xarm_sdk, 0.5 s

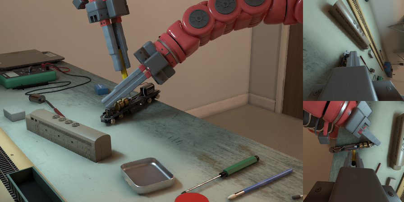R 584 -246 952, -10 23 -97, 99 16 -6, 10. L 654 -185 899, 79 -23 -57, 44 -44 78, 0. Camera 991 447 1140, -54 -78 -32, -82 58 -3
right.set_servo_cartesian([584.4, -245.7, 952.5, -176.4, -13.9, 98.3])
right.set_gripper_position(105)
left.set_servo_cartesian([653.7, -185.3, 899.3, 126.0, -14.5, 63.6])
left.set_gripper_position(0)

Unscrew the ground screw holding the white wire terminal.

right.set_servo_cartesian([584.0, -245.7, 951.5, -181.1, -14.3, 116.9])
right.set_gripper_position(6)
left.set_servo_cartesian([653.6, -185.2, 897.3, 126.3, -14.4, 63.5])
